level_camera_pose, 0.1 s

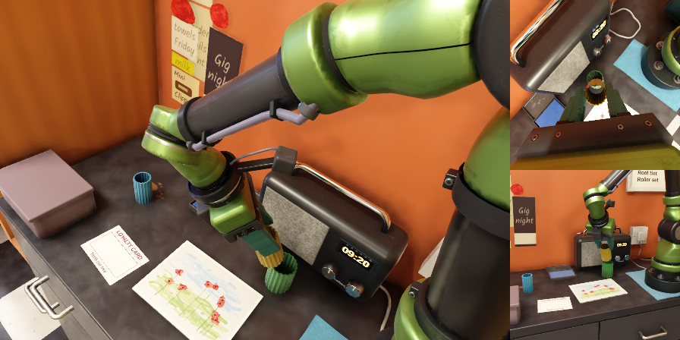R 73 387 309, 57 81 10, 18 0 -98, 39. Camera 536, 10 65 76, 99 -15 0
R518597327557581510518500402039

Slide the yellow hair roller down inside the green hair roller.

R523600329557581512527496404029
